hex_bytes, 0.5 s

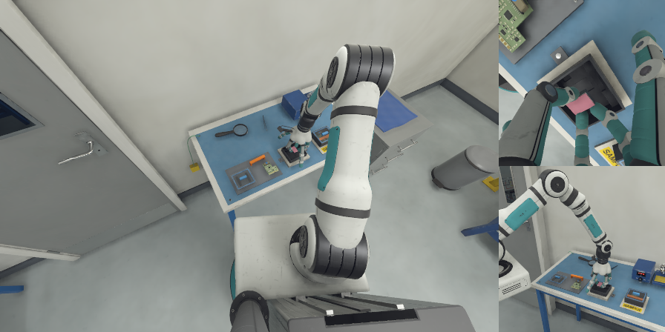R 228 840 574, -7 100 -5, 89 9 45, 24, tips 0 -20 147, 94 -31 143, 11 17 146, -11 16 147, -101 -33 139. Camera 902, 0 87 49, 100 0 0

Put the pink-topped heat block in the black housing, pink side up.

80580588E8007FB7E3F17800800800800800800800800800800800800800800800
